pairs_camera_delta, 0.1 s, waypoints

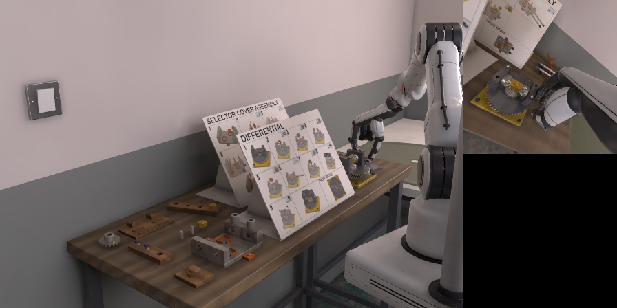R 482 -1 1757, 0 96 28, -75 -18 63, 22, tips 21 45 177, 33 88 178, 9 88 178, -14 57 94, -30 56 85. Base. Camera 1457, -2 -96 -29

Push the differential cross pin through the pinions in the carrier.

position x=+2 y=-1 z=+3 rotation rx=+0.2 ry=-0.7 rz=-0.2 grip=+1 thumb thumb_x=+0 thumb_y=-1 thumb_z=+0 index index_x=+0 index_y=-1 index_z=+0 middle middle_x=+0 middle_y=+0 middle_z=+0 ring ring_x=+0 ring_y=+0 ring_z=-1 little little_x=+0 little_y=+0 little_z=-1 | base forward=+0 left=+0 turn_left=+0.0
